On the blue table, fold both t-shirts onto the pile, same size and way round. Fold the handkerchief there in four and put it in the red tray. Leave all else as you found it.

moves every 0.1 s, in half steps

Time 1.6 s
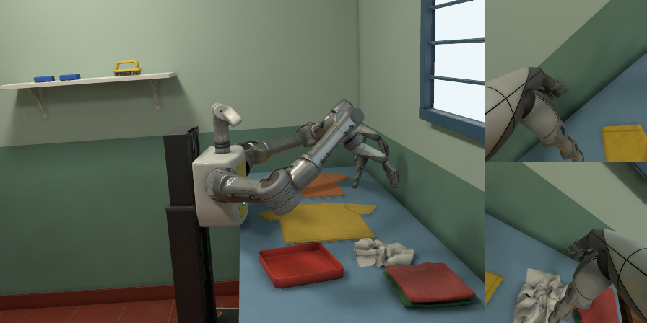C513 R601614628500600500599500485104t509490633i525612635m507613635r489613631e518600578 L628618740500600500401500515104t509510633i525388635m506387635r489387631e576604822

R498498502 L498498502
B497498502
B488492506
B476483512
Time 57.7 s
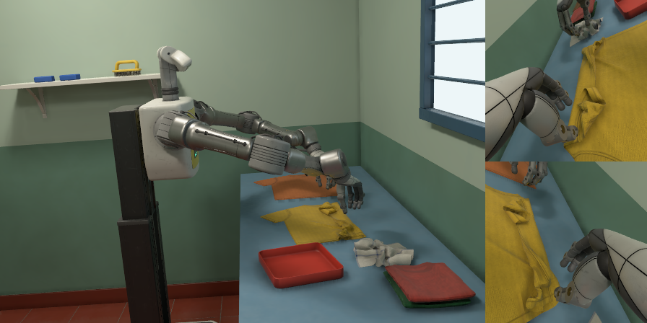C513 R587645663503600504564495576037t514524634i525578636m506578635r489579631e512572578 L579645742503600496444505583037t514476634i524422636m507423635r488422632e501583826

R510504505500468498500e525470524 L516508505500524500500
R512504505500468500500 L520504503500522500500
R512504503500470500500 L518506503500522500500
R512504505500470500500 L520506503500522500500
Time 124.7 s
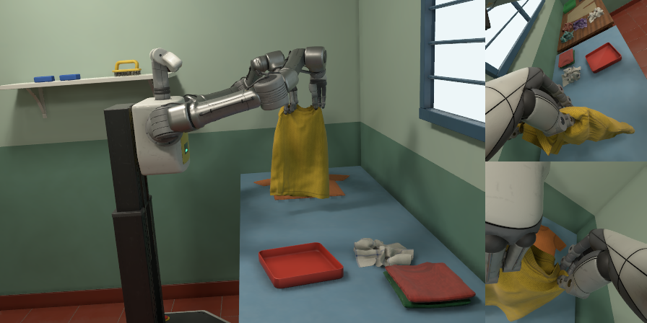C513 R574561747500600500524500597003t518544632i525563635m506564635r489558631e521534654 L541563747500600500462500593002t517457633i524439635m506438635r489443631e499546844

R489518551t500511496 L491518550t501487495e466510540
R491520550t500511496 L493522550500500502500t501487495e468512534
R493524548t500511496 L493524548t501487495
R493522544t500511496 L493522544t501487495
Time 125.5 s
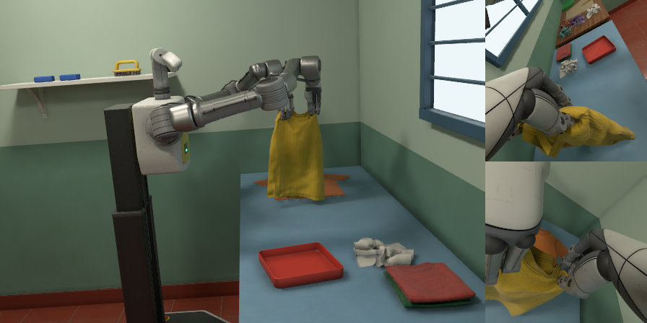C513 R571570766500600500524500597003t518544632i525563635m506564635r489558631e522537668 L539571766500600500462500593002t517457633i524439635m506438635r489443631e485549857

R498502502t500511496 L498500502t501487495
Rt500511496 Lt501487495
Rt500511496 Lt501487495
Rt500511496 Lt501487495
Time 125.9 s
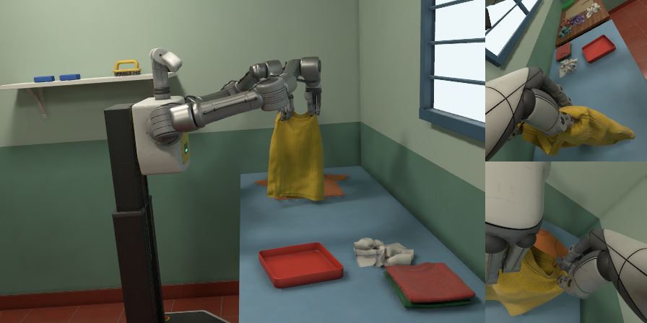C513 R572570767500600500524500597003t518544632i525563635m506564635r489558631e522537668 L540572766500600500462500593002t517457633i524439635m506438635r489443631e485549858

Rt500511496 Lt501487495
R496498496t500511496 Lt501487495
R496496494t500511496 L498496494t501487495
Rt500511496 Lt501487495
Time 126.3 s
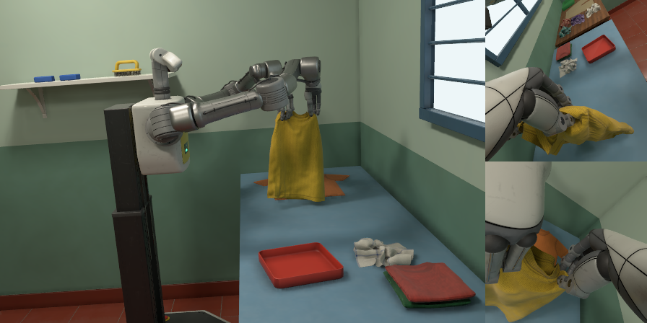C513 R572570767500600500524500597003t518544632i525563635m506564635r489558631e522537668 L540572766499600500462500593002t517457633i524439635m506438635r489443631e485549858

Rt500511496 Lt501487495
Rt500511496 Lt501487495
R496498498t500511496 Lt501487495
Rt500511496 Lt501487495
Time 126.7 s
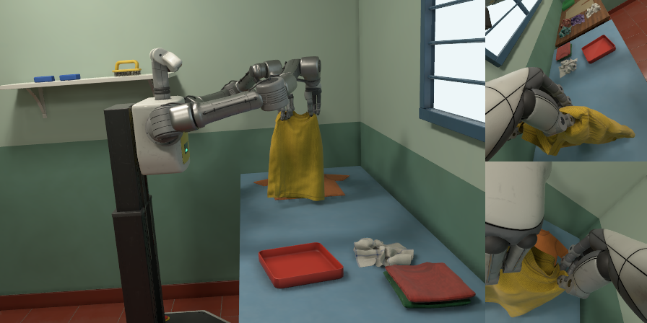C513 R571570766500600500524500597003t518544632i525563635m506564635r489558631e522537668 L540572766499600500462500593002t517457633i524439635m506438635r489443631e485549858

R496504494t500511496 L496504496t501487495
R497512490t500511496 L496512492500500498500t501487495
R497524486t500511496 L497522486t501487495
R497532482t500511496 L497532482t501487495
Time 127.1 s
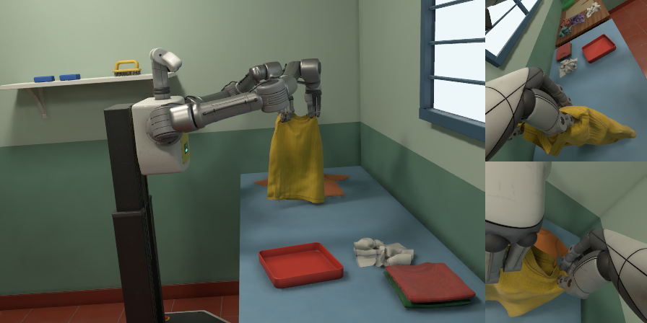C513 R571573765500600500524500597003t518544632i525563635m506564635r489558631e523539666 L539574765500600500462500593002t517457633i524439635m506438635r489443631e485551857

R497542476500500502500t500511496 L497542476t501487495
R498548470t500511496 L496546470t501487495
R498548466t500511496 L496548466t501487495
R496546462t500511496 L496548464t501487495
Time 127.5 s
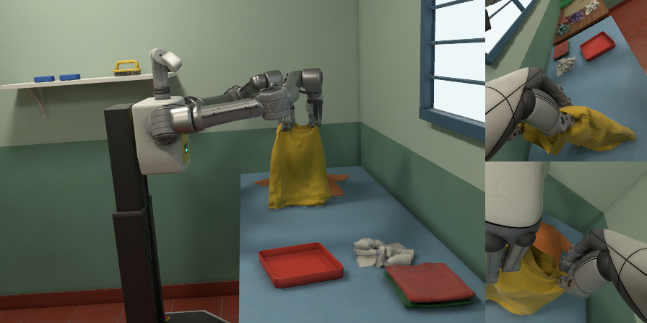C513 R572583760500600500524500597003t518544632i525563635m506564635r489558631e523545660 L540584759500600500462500593002t517457633i524439635m506438635r489443631e488556856

R494546460t500511496e498526462 L496546460t501487495
R495546458t500511496 L496544460t501487495
R497544456t500511496 L497542458t501487495
R497542456t500511496 L497542456t501487495
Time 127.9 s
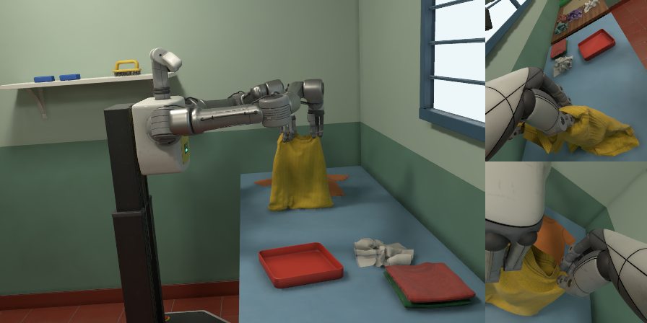C513 R571593751500600500524500597003t518544632i525563635m506564635r489558631e523551650 L540594751500600500462500593002t517457633i524439635m506438635r489443631e493563851

R497542454t500511496 L497542454t501487495
R497542452t500511496 L497542452t501487495
R497540452t500511496 L497540452t501487495
R497540450t500511496 L497540452t501487495
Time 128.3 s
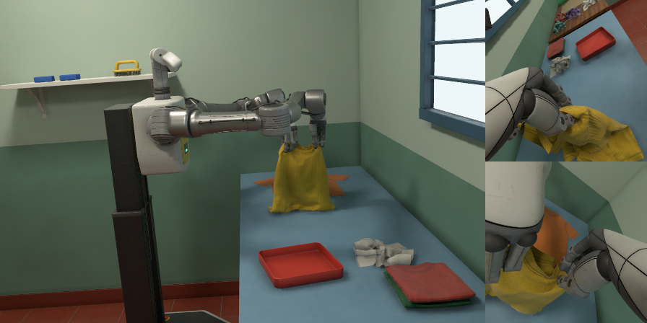C513 R571602741500600500524500597003t518544632i525563635m506564635r489558631e521557642 L540603741500600500462500593002t517457633i524439635m506438635r489443631e499570845

R495540450t500511496 L497540450t501487495
R497540450t500511496e486520461 L497540450t501487495
R497538450t500511496 L497540450t501487495
R497538450t500511496 L495538450t501487495
